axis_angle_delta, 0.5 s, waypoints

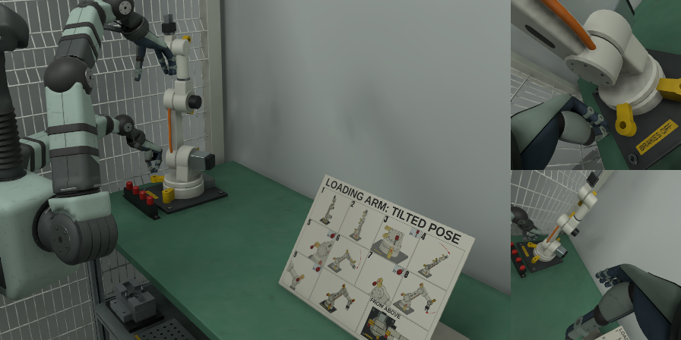R 468 13 1363, 0 0 -100, 100 0 0, 81, tips 13 -10 103, 18 89 104, 3 90 105, -11 90 102. L 727 342 944, -1 1 -100, -99 17 1, 0, tips 13 -31 105, 19 -41 105, 5 -44 106, -9 -34 56. Base. Camera -455 -1053 1657, 72 58 -37, 62 -78 -1

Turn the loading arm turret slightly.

right position: 0.1 0.1 0.0; rotation: -0.61 0.79 0.03 0.1
left position: 0.3 -0.2 -1.7; rotation: -0.61 0.78 -0.09 0.1; thumb: 0.0 -1.4 -0.4; index: -0.1 0.4 -0.2; middle: 0.0 0.7 -0.3; ring: 0.0 0.0 -0.3
base: 0.0 0.0 0.0
